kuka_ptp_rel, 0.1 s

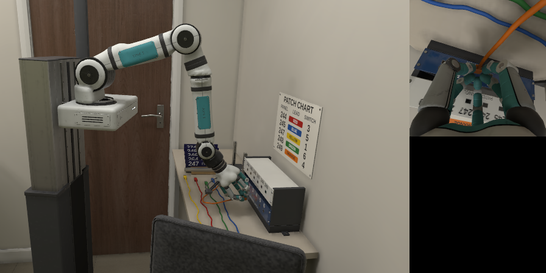R joints 0 61 112 -9 -33 -55, 638 19 82, 64 8 -76, 31 88 35, 13, tips 0 -19 144, 20 -1 144, 7 9 142, -8 10 142, -13 -4 142. Torso joints 868. Base. Camera 500 -1167 651, -2 96 -27, 100 4 5

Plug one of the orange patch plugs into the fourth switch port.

PTP_REL {A1 -0.03, A2 0.15, A3 -0.45, A4 -0.04, A5 0.29, A6 0.09}
GRIP(10.0)
